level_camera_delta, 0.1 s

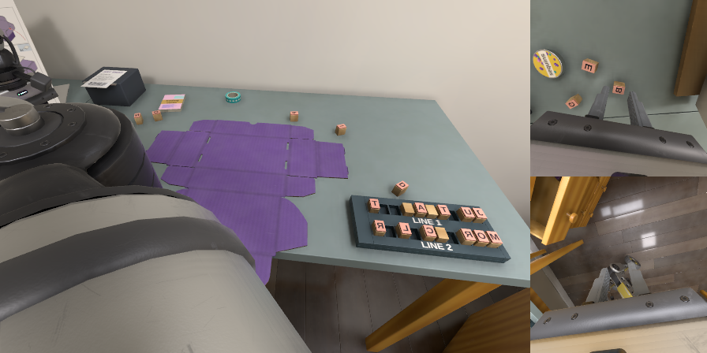R 403 274 -246, 0 100 0, -12 0 -99, 34. L -505 338 468, 0 100 0, -43 0 -90, 34. Base. Head 54 46. Camera 387, 0 72 70, 100 0 0

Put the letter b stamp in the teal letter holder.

L500506500500498500500 B500500500
